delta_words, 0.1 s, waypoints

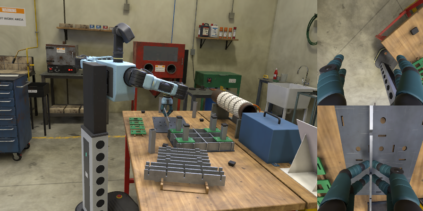R 87 535 1799, 0 100 0, 100 0 8, 0, tips 19 -6 130, 19 8 130, -19 8 130, -19 -6 130. L -357 387 2139, 0 100 0, 85 0 -52, 112, tips 19 66 131, 19 -66 131, -19 -66 131, -19 66 131. Base. Camera 619, 1 25 97, 100 -6 0

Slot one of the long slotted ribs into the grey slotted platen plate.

R down 9 tipaway 0t500526483i500462471m500463471r500535473 L right 0 tipaway 0 B500500500
